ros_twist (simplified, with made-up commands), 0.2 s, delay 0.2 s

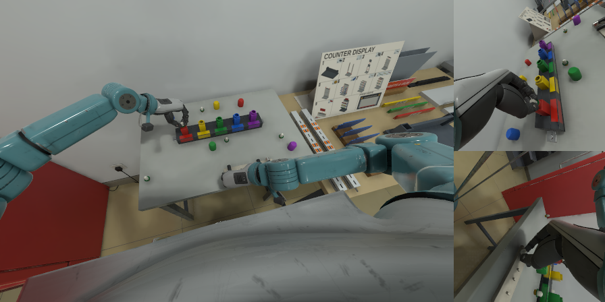R 319 -80 26, 51 -2 -86, 4 100 0, 0, tips 15 36 124, 16 59 125, 7 44 65. L 552 60 91, 3 -9 -100, -50 86 -9, 4, tips 15 -37 124, 24 -55 125, 7 -55 125. Base. Camera 130 -16 551, 48 -12 -87, -25 -97 0

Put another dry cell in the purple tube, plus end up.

right_twist: {linear: {x: 0.172, y: -0.114, z: 0.118}, angular: {x: 0.25, y: 0.94, z: -0.95}}
right_gripper: {position: 0.000}
right_thumb: {thumb_x: 0.000, thumb_y: -0.015, thumb_z: 0.005}
right_index: {index_x: -0.003, index_y: 0.015, index_z: 0.005}
right_middle: {middle_x: 0.000, middle_y: 0.005, middle_z: -0.003}
left_twist: {linear: {x: 0.000, y: 0.000, z: 0.002}, angular: {x: 0.00, y: 0.00, z: 0.00}}
left_gripper: {position: 0.010}
left_thumb: {thumb_x: 0.000, thumb_y: 0.017, thumb_z: 0.001}
left_index: {index_x: 0.001, index_y: -0.008, index_z: 0.001}
left_middle: {middle_x: 0.000, middle_y: -0.011, middle_z: 0.000}
cmd_vel: {linear: {x: 0.000, y: 0.000}, angular: {z: 0.00}}
